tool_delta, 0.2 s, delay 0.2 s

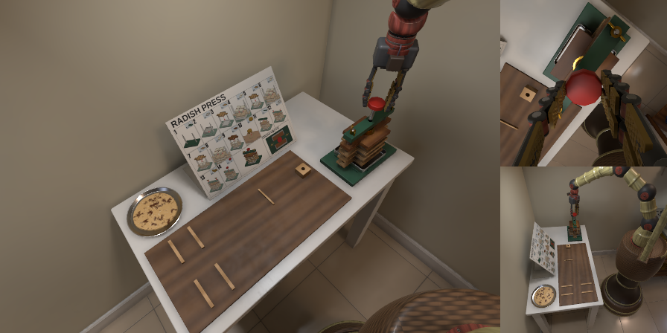R 331 539 653, -1 100 1, 97 1 -25, 47. Camera 801, -6 78 62, 100 8 0

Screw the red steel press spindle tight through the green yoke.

R501500508500500500491
